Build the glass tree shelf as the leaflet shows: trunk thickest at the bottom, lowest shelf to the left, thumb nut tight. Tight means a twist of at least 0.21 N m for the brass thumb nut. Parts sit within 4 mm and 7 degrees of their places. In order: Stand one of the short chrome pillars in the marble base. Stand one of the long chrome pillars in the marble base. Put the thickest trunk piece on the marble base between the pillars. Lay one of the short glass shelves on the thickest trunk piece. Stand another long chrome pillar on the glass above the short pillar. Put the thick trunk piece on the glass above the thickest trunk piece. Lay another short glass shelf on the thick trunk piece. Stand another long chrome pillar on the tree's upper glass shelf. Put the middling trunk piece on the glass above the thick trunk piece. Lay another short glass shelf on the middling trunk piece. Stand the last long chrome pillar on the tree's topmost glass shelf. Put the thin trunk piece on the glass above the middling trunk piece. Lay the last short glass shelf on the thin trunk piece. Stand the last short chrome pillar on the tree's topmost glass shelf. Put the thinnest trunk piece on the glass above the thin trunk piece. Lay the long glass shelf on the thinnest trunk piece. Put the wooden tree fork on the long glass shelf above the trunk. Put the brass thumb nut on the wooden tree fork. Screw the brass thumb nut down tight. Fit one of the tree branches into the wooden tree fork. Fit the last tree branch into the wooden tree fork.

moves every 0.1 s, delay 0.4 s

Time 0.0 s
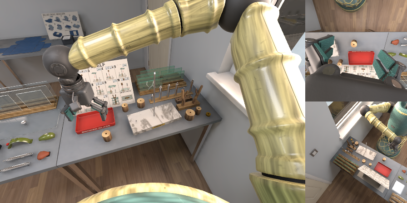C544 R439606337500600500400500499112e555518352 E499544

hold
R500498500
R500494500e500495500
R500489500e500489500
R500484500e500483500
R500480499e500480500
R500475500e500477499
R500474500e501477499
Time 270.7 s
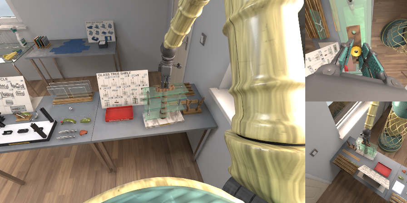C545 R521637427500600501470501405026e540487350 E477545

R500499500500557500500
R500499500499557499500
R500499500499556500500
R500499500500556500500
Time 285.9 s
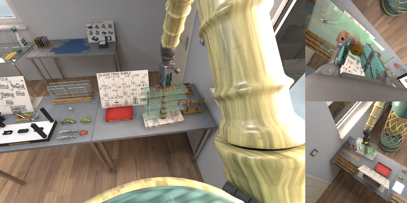C545 R521636427501600500423501436039e525488347 E477545

R500500499500445500500
R501501499500445500500
R500500500500445500500
R499500500500445500500
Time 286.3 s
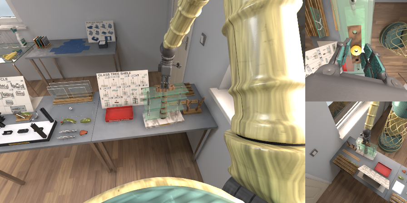C545 R521636427501600500495500400039e542487350 E477545

R499500499499446500500
R500500499499448500500e535516506
R500500500500460501500
R499499500500474501461
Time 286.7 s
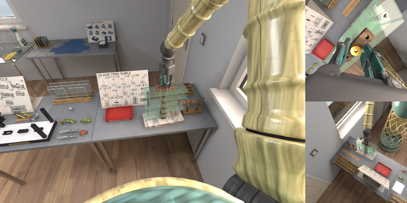C545 R522636427501600500570500429039e560491353 E477545

R499499499500487500500
hold
hold
R500500500500503500500
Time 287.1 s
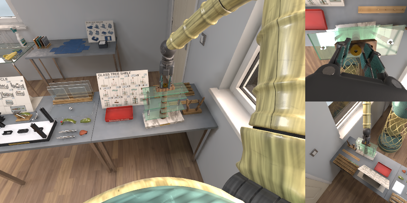C545 R522637427500600500599500488039e575497355 E477545

R500500500500517500500
R500500499500534500500
R500500499500547500500
R500500499500553500500
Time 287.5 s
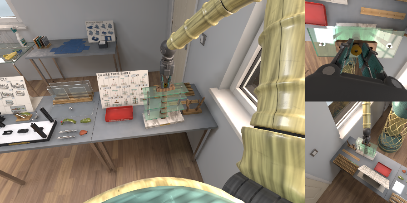C545 R522636427501600500600499495026e577498356 E477545

R500500499500555499500
R500500499500556499500
R500500499500556499500
R500500499500556499500
